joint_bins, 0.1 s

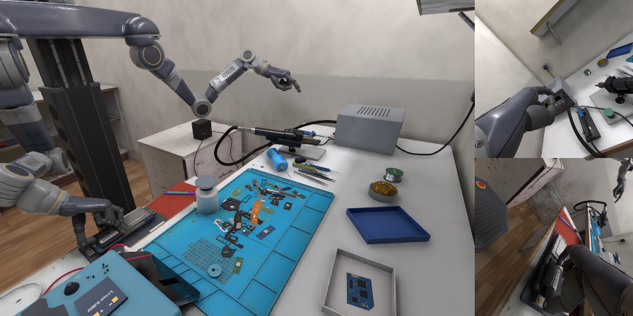R joints 18 -9 9 111 44 -97 -115, 344 -204 717, 38 -2 -93, 3 100 -1, 30, tips 15 17 108, 16 78 108, 6 45 63, -10 43 56, -22 42 51. L joints 73 45 -22 83 57 -76 -35, 489 566 946, 41 3 -91, -91 -5 -41, 0, tips 33 -78 94, 29 -110 121, 5 -41 64, -9 -37 58, -22 -37 54. Torso joints 505. Base. Camera 881 -358 1149, -52 73 -45, 82 57 -4

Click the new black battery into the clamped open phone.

128 128 128 129 128 127 128 82 127 126 128 128 130 130 128 128 128 128 128 128 128 128 128 128 128 128 128 128 128 128 0 128 128 128 128 128 128 128 128 128 128 128 128 128 128 128 128 128 128 128
